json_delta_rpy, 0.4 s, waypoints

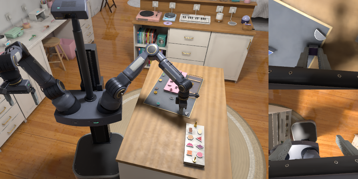R 396 -203 1284, 0 0 -100, 0 -100 0, 110. L 119 642 908, 0 0 -100, 99 -12 0, 21. Base. Camera 1144 317 1983, -76 1 -65, 2 100 -1

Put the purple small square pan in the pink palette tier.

{"right": {"position": {"x": -0.3, "y": -0.2, "z": 0.1}, "rotation": {"roll": 0.1, "pitch": 0.0, "yaw": 0.0}}, "left": {"position": {"x": -10.2, "y": 0.3, "z": 26.8}, "rotation": {"roll": -0.1, "pitch": 0.4, "yaw": 0.0}, "grip": 0.00}, "base": {"forward": 0.1, "left": 0.0, "turn_left": 0.0}}
